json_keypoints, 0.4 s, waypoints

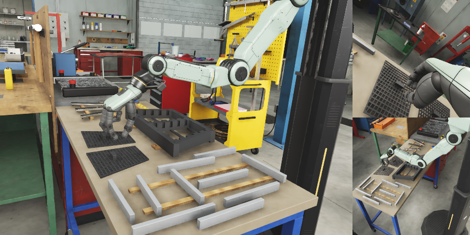R 747 271 79, 1 0 -100, 93 36 1, 15, tips 21 40 147, 30 73 149, 8 74 148, -13 48 78. Base. Camera 667 1161 398, -12 -95 -28, -99 11 5
{"arm": {"points": [745.8, 271.5, 199.1, 730.9, 265.2, 78.9, 763.2, 277.7, 79.3], "thumb": [20.5, 40.1, 146.7], "index": [30.0, 73.3, 148.5], "middle": [8.1, 74.3, 147.8], "ring": [-13.4, 48.4, 78.4]}, "base": [0.0, 0.0, 0.000]}

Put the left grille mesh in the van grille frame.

{"arm": {"points": [761.0, 301.8, 177.0, 742.0, 294.3, 56.5, 784.9, 312.6, 57.6], "thumb": [19.9, 33.3, 148.5], "index": [30.8, 79.5, 149.7], "middle": [8.1, 78.9, 149.5], "ring": [-13.4, 48.3, 78.9]}}
